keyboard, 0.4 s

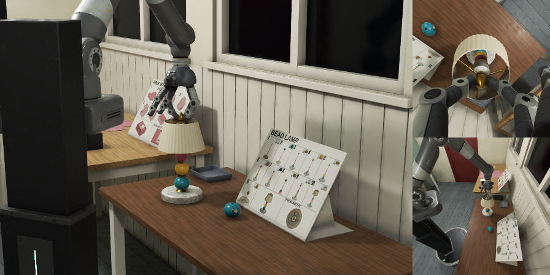R -92 430 2230, 0 100 0, -90 0 44, 19, tips 0 -22 176, 30 108 169, 0 20 178, -30 105 172. Base. Camera 749, 0 23 97, 100 0 0

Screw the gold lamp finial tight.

> a1 w1 e47 x15 index 0 -7 3 ring 0 -1 1
